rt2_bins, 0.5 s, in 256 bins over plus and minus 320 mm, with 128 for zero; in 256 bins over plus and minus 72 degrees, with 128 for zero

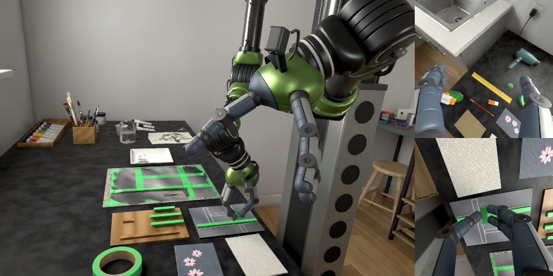R 210 106 58, 0 0 -100, 100 -8 0, 8, tips 0 -12 146, 12 13 147, -12 13 147. L 376 480 367, 58 40 -71, 57 -82 0, 126, tips 0 75 145, 12 -74 147, -12 -74 147. Base. Camera 501 760 486, -26 -92 -29, -96 26 6

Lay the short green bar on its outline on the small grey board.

0 125 129 123 128 128 131 255 128 128 128 128 128 128 128 128 128 128 128 128 128 128 128 0 128 128 128 128 128 128 128 128 128 128 128 128
